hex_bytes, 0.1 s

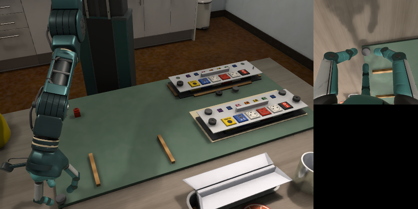R -273 643 461, 0 100 0, 30 0 95, 48, tips 0 -32 152, 28 16 152, -27 16 152. Base. Camera 1457, 0 61 79, 100 1 0

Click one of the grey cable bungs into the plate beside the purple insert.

8007FC82E800800800AD9800800800800800800800800800800800800
